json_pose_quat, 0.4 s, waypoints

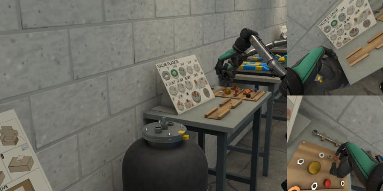R 661 -95 54, -2 0 -100, 100 -4 -2, 15, tips 17 26 107, 17 68 108, 6 44 74, -10 40 66, -22 39 60. L 339 399 231, 0 -1 -100, -99 -17 1, 44, tips 15 -17 125, 24 -76 125, 6 -77 125, -10 -40 66, -22 -39 60. Base. Camera -549 1797 567, 70 -66 -26, -69 -72 -3
{"right": {"position": [0.661, -0.095, 0.054], "rotation": [0.005, -0.722, -0.692, 0.006], "gripper": 0.015, "thumb": [0.017, 0.026, 0.107], "index": [0.017, 0.068, 0.108], "middle": [0.006, 0.044, 0.074], "ring": [-0.010, 0.040, 0.066], "little": [-0.022, 0.039, 0.060]}, "left": {"position": [0.339, 0.399, 0.231], "rotation": [0.004, 0.765, -0.644, 0.001], "gripper": 0.044, "thumb": [0.015, -0.017, 0.125], "index": [0.024, -0.076, 0.125], "middle": [0.006, -0.077, 0.125], "ring": [-0.010, -0.040, 0.066], "little": [-0.022, -0.039, 0.060]}, "base": [0.000, 0.000, 0.000]}

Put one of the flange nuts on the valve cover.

{"right": {"position": [0.685, -0.092, 0.048], "rotation": [-0.001, -0.722, -0.692, -0.001], "ring": [-0.010, 0.040, 0.065], "little": [-0.021, 0.039, 0.060]}, "left": {"ring": [-0.010, -0.040, 0.067], "little": [-0.021, -0.040, 0.059]}}
